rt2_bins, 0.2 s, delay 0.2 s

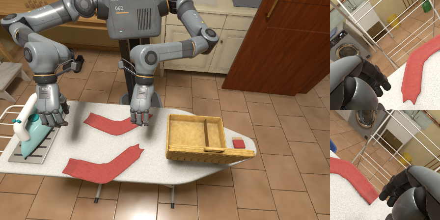R 585 -329 1060, 0 0 -100, 99 -16 0, 34, tips 17 21 123, 26 72 125, 6 72 125, -15 72 121. L 630 -59 1057, -1 0 -100, -95 32 1, 34, tips 17 -22 124, 26 -72 125, 6 -72 125, -15 -72 121. Base. Camera 997 -73 1607, -55 17 -81, 23 97 5

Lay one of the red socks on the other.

0 159 123 111 129 128 106 165 128 128 128 128 128 128 128 128 128 128 128 128 143 119 112 128 127 156 166 128 128 128 128 128 128 128 128 128 128 128 128 128 128 128
